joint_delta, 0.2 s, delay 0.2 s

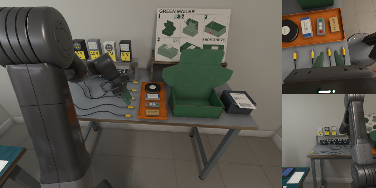R joints 41 30 89 -26 68 113, 308 -415 60, -34 -25 -91, -60 80 0, 34. Torso joints 283. Base. Head -47 39. Camera -110 -64 536, 53 -57 -63, -73 -68 0

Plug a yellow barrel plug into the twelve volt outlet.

R501515517492467504500 B500500500
